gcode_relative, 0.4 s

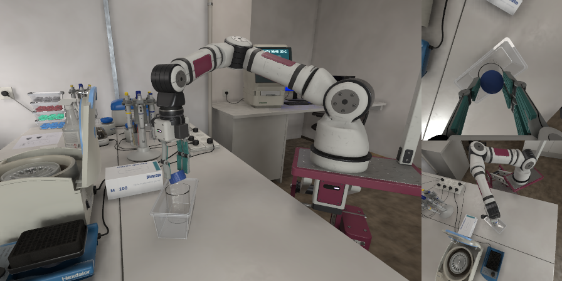R 542 -431 160, -1 1 -100, -94 33 1, 45. Camera 1043 -111 431, -88 -37 -30, -39 92 0

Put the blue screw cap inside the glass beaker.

G91 G1 X-0.5 Y-0.6 Z-8.6 A0.0 B0.0 C0.0 S35.7
